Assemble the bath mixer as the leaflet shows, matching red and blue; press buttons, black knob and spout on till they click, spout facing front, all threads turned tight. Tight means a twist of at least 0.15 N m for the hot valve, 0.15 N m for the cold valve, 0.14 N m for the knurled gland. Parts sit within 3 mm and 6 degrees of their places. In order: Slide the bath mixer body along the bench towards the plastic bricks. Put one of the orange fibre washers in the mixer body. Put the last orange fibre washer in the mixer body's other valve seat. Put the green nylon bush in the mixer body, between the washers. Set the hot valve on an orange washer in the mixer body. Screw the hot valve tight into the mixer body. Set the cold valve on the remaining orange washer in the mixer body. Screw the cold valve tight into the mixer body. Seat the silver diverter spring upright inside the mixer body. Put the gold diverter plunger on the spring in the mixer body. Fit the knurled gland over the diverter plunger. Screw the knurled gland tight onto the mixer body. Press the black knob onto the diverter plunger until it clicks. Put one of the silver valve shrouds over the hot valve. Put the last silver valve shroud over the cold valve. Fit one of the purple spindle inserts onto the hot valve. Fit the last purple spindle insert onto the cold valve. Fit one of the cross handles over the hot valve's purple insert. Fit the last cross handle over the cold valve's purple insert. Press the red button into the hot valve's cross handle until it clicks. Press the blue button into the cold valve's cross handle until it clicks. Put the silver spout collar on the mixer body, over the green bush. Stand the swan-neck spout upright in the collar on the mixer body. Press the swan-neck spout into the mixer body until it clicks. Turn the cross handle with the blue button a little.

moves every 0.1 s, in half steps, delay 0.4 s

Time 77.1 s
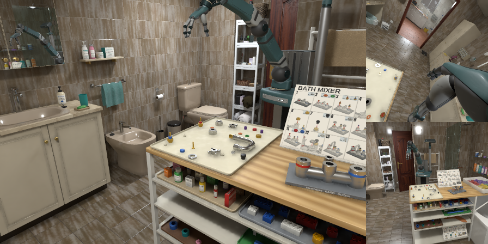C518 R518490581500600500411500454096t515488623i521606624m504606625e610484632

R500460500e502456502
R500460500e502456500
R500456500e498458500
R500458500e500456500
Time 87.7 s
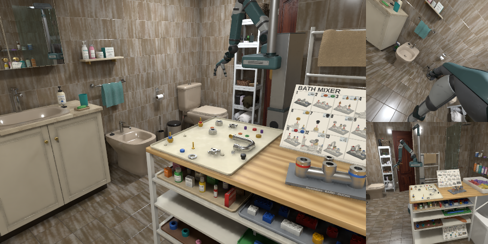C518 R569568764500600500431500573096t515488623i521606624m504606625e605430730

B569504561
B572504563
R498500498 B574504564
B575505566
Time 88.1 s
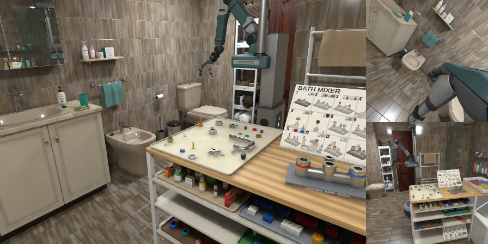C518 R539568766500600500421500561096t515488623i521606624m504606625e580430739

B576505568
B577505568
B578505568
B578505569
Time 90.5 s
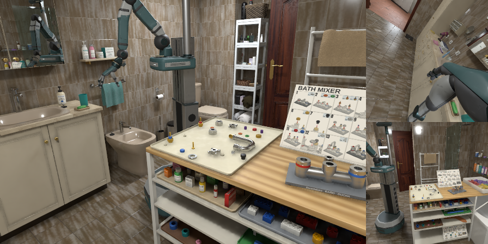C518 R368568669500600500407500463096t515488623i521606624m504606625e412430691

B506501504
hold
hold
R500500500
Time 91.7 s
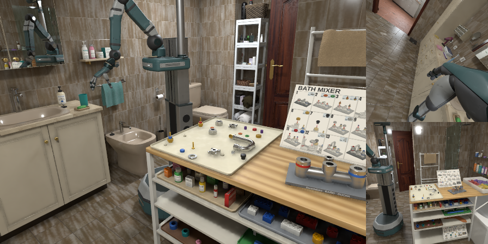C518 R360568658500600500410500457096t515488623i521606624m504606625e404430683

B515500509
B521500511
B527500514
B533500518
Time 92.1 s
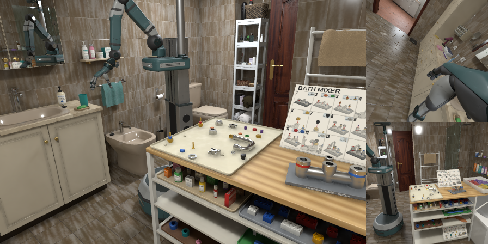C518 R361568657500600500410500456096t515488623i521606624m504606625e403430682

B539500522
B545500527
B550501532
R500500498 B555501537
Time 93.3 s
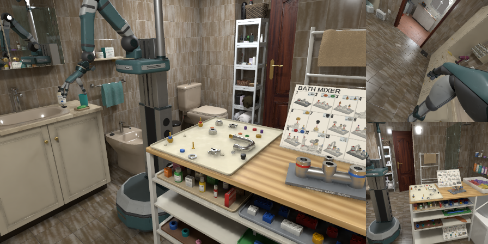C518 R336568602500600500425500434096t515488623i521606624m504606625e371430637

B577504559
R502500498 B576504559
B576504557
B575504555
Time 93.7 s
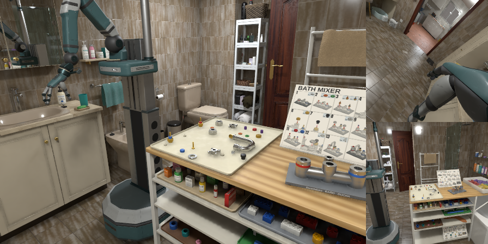C518 R329568567500600500436500423096t515488623i521606624m504606625e358430607

B573504554
R500500500 B570503551
B567503549
B564503547
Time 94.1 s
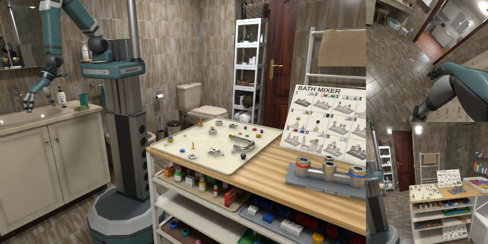C518 R328568529500600500450500413096t515488623i521606624m504606625e350430574

B560503545
B556502541
B551502537
B546502534
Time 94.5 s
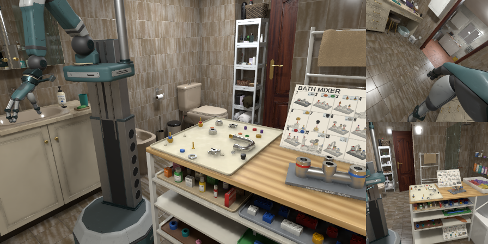C518 R332568495500600500464500407096t515488623i521606624m504606625e347430543

B540502530
B534501525
R500500502 B529501519
B523501516
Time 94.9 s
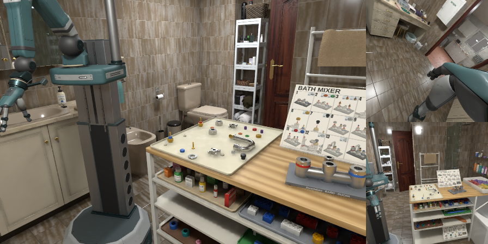C518 R340568468500600500475500403096t515488623i521606624m504606625e348430518

R498500502 B516501512
B509501507
hold
hold
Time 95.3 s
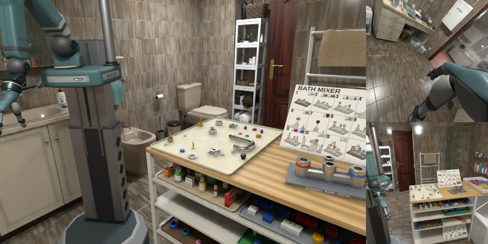C518 R346568452500600500483500401096t515488623i521606624m504606625e351430502

hold
hold
hold
hold
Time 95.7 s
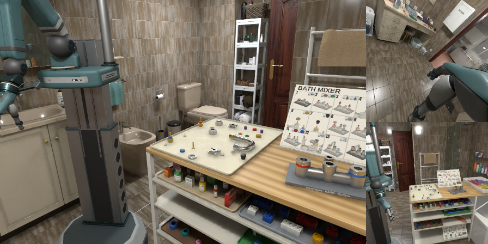C518 R347568447500600500485500401096t515488623i521606624m504606625e351430497

hold
B500500500
B500500492
B500500477
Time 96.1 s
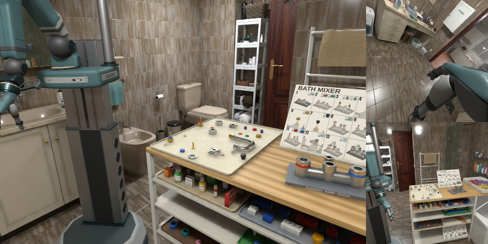C518 R348568448500600500485500401096t515488623i521606624m504606625e351430497

R498500500 B500500460
B500500453
R498500500 B500500459
B500500476
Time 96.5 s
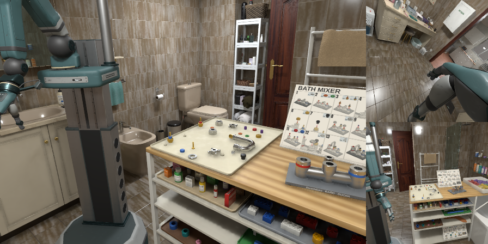C518 R347568448500600500485500401096t515488623i521606624m504606625e351430497

B504500495
R502500500 B512500508
B523500514
B534500517
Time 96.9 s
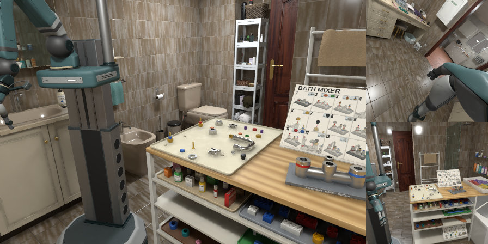C518 R334568450500600500473500404096t515488623i521606624m504606625e343430499

R498502496 B544501521
R500500498 B553501527
R502500498 B560501532
B565501535
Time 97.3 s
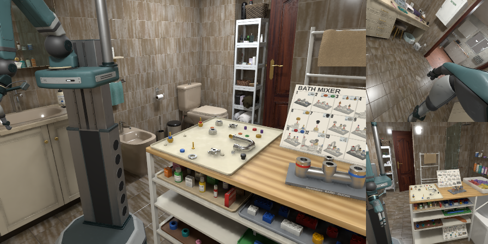C518 R335568446500600500475500403096t515488623i521606624m504606625e343430494

B568502540
B569502542
B570502542
B568502540
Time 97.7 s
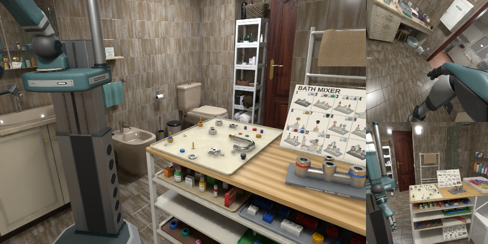C518 R340568423500600500482500402096t515488623i521606624m504606625e345430473

B564502538
B558502534
B551501530
B542501525
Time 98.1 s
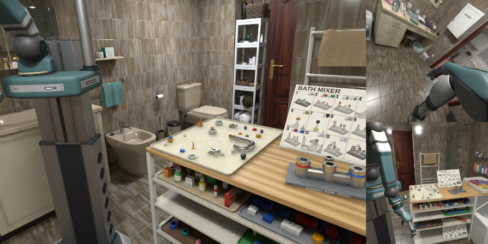C518 R351568393500600500494500400096t515488623i521606624m504606625e350430443

B532501520
B521500513
R498498504 B510500506
B503500505
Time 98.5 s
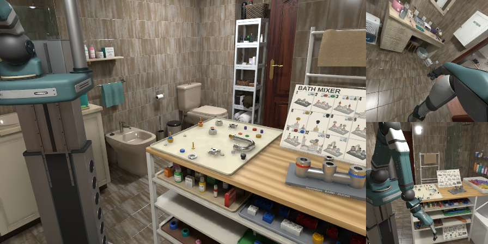C518 R363568369500600500504500400096t515488623i521606624m504606625e357430418

B500500510
B500500517
B500500525
R502500500 B501500532
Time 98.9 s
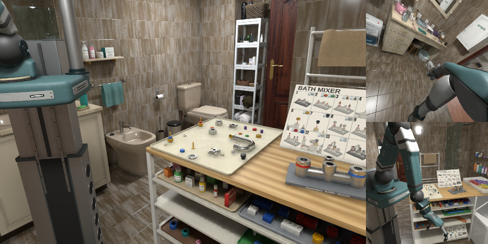C518 R368568359500600500508500400096t515488623i521606624m504606625e361430409

B501500538
B502500544
B502500550
R502500500 B502500556
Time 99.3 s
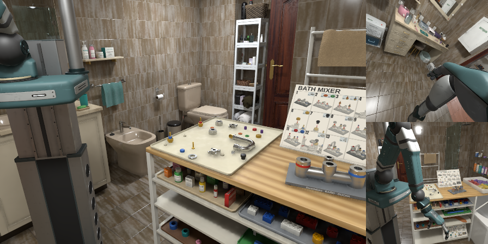C518 R373568360500600500512500401096t515488623i521606624m504606625e363430409

B502500562
B502500567
B502500571
B502500575
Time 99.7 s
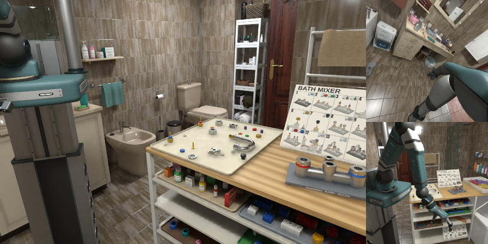C518 R387568363500600500524500403096t515488623i521606624m504606625e371430410

B503500579
B503500582
B503500584
B503500586
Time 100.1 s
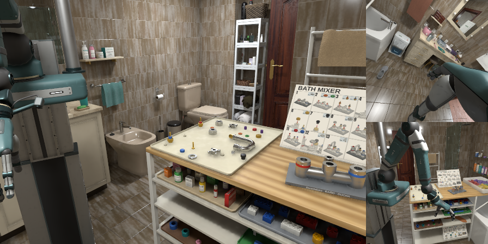C518 R408568370500600500542500409096t515488623i521606624m504606625e383430413

B503501588
B503501589
B503501589
B503501588
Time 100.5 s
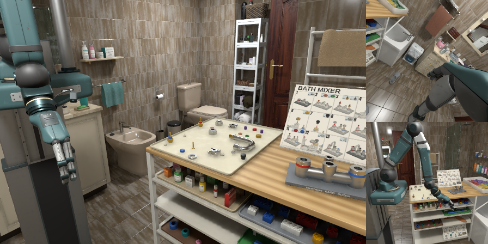C518 R431568384500600500562500422096t515488623i521606624m504606625e397430420

B503501587
B503501585
B503501582
B502501579
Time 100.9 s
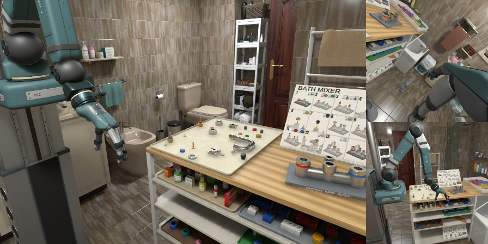C518 R452568405500600500580500440096t515488623i521606624m504606625e410430431

B502501576
B502501572
B502501567
B502501562
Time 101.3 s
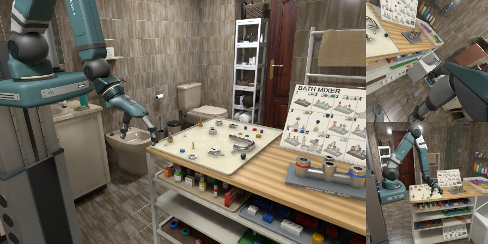C518 R466568429500600500592500461096t515488623i521606624m504606625e419430445

B502501557
B502501551
B501501545
B501501539
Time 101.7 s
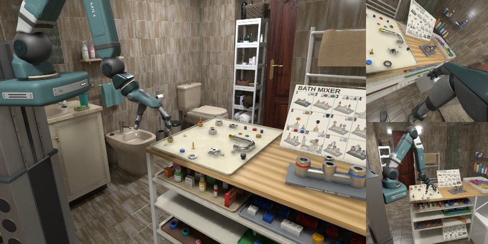C518 R473568453500600500598500482096t515488623i521606624m504606625e423430458

B501501532
R500500500 B501501525
B500501517
R500500498 B500501510
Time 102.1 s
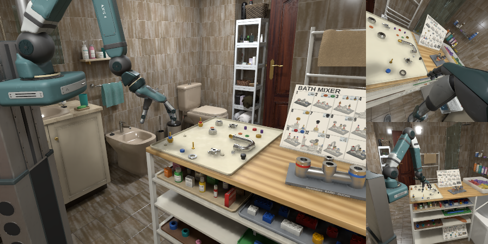C518 R475568470500600500600500497096t515488623i521606624m504606625e425430468

hold
R500500498
hold
hold
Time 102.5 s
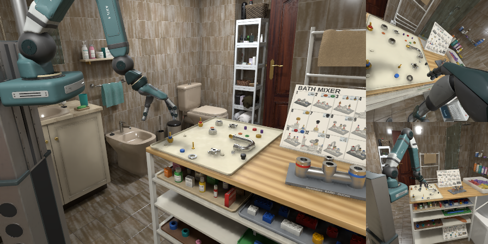C518 R475568479500600500600500504096t515488623i521606624m504606625e426430473

hold
B500500500
hold
hold
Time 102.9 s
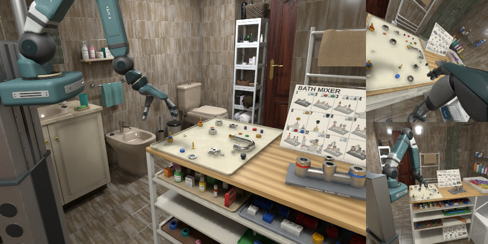C518 R475568479500600500600500505096t515488623i521606624m504606625e426430473

R500504500
R500518500e500518500
R500534500e498536500
R500546500e500546500
R500548500e506548501
R500544500e504544500
R500532500e492534499
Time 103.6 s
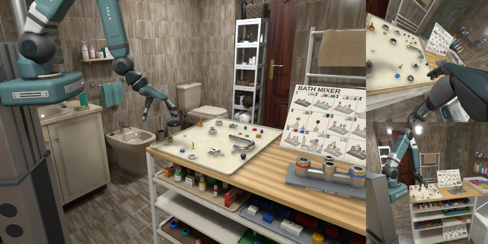C518 R475569479500600500600500505096t515488623i521606624m504606625e426431473

R500514500
hold
hold
hold
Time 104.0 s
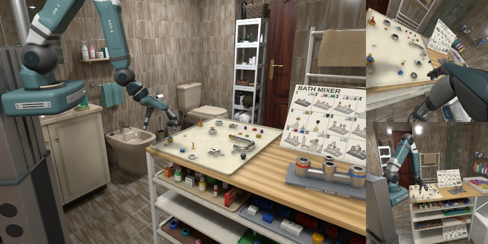C518 R475579479500600500600500505096t515488623i521606624m504606625e427441473

hold
B501500500
B510500500
B525500500
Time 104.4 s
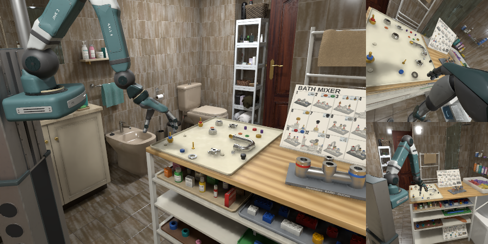C518 R475581479500600500600500505096t515488623i521606624m504606625e426443473

B541500496
B551499493
B555499494
B552499496
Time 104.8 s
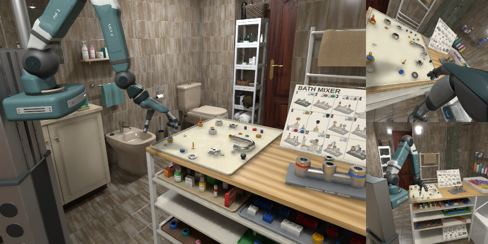C518 R476581480500600500600500506096t515488623i521606624m504606625e427443474

B543499497
B529499497
hold
hold
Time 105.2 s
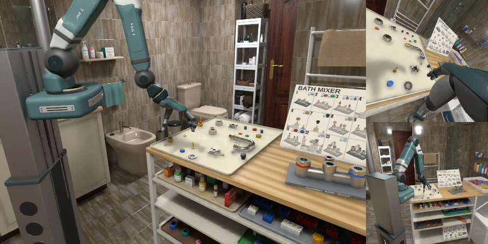C518 R496581482500600500600500505096t515488623i521606624m504606625e446443475

hold
hold
hold
hold
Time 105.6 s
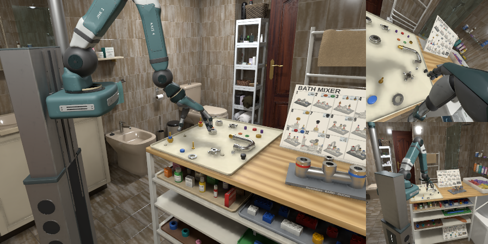C518 R509581482500600500600500504096t515488623i521606624m504606625e459443476

hold
hold
hold
hold
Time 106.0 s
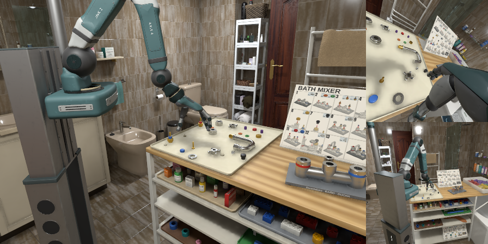C518 R508581482500600500600500505096t515488623i521606624m504606625e459443476

hold
R500506500
R500520500e502520500
R500536500e500536500
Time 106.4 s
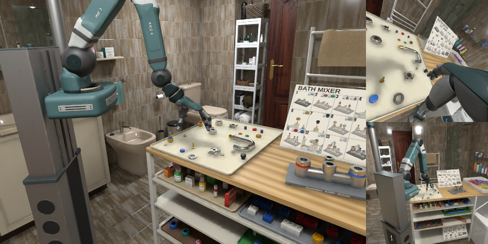C518 R508581482500600500600500505096t515488623i521606624m504606625e459443476

R500546500e500546500
R500546500e504546500
R500542500e500542500
R500526500e490530499
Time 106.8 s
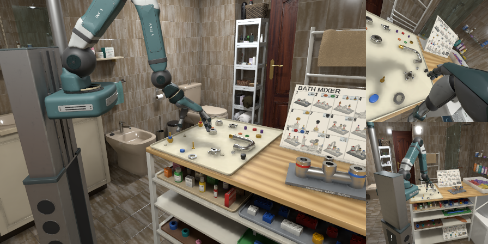C518 R508583482500600500600500505096t515488623i521606624m504606625e460444476

hold
hold
hold
hold
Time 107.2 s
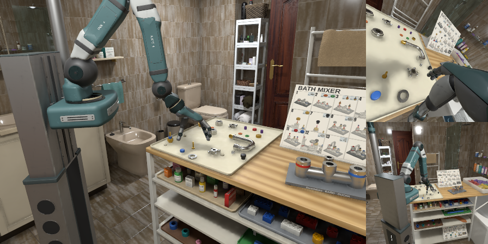C518 R508592482500600500600500505096t515488623i521606624m504606625e460454476

hold
hold
Ri501500500
Ri502500500m501500500
